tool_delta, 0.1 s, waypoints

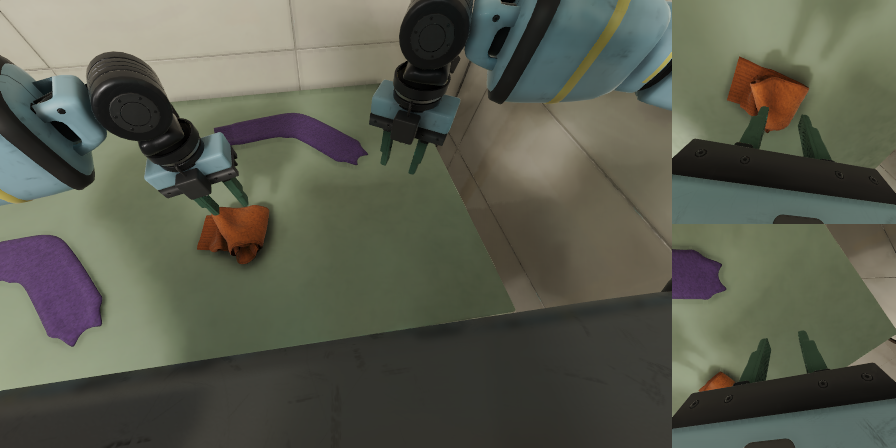R 110 345 342, 1 100 1, 91 0 -43, 40. L -187 385 283, 17 98 5, 95 -17 24, 43. Base. Head -8 58. Camera 1282, 0 85 53, 100 0 0

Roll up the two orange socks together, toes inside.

R500500500 L500512504530501505506 B500500500 E500500
